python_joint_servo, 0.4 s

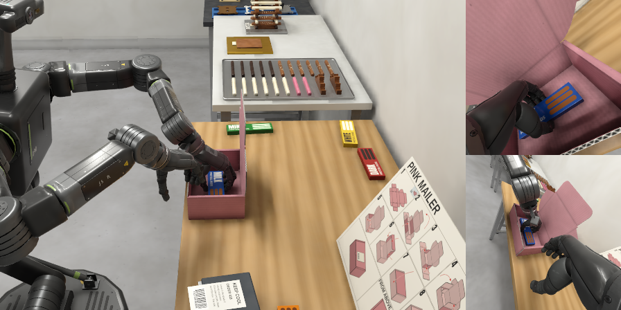R joints 111 64 -89 110 101 -58 -3, 497 -202 171, 6 6 -100, 64 76 8, 66, tips 15 6 124, 21 88 125, 4 87 125, -13 88 121, -28 90 109. L joints 97 16 -99 88 52 -72 81, 590 3 18, 0 1 -100, -100 -1 0, 43, tips 16 -16 124, 21 -74 125, 4 -74 125, -12 -74 121, -27 -71 110. Torso joints 197. Base. Camera 602 -1200 896, 3 84 -54, 100 -3 0
right.servo_j([1.931, 1.108, -1.553, 1.923, 1.759, -1.005, -0.049])
right.gripper.move(0.066)
right.move_thumb(0.015, 0.006, 0.124)
right.move_index(0.021, 0.088, 0.125)
right.move_middle(0.004, 0.087, 0.125)
right.move_ring(-0.013, 0.088, 0.121)
right.move_little(-0.028, 0.090, 0.109)
left.servo_j([1.701, 0.282, -1.727, 1.535, 0.914, -1.260, 1.416])
left.gripper.move(0.043)
left.move_thumb(0.016, -0.016, 0.124)
left.move_index(0.021, -0.074, 0.125)
left.move_middle(0.004, -0.074, 0.125)
left.move_ring(-0.012, -0.074, 0.121)
left.move_little(-0.027, -0.071, 0.110)
torso.move(0.197)
base.move(0.000, 0.000, 0.000)

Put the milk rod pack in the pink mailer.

left.servo_j([1.701, 0.284, -1.727, 1.534, 0.914, -1.258, 1.413])
left.gripper.move(0.046)
left.move_thumb(0.016, -0.014, 0.124)
left.move_index(0.021, -0.076, 0.125)
left.move_middle(0.004, -0.077, 0.125)
left.move_ring(-0.012, -0.077, 0.121)
left.move_little(-0.027, -0.073, 0.110)
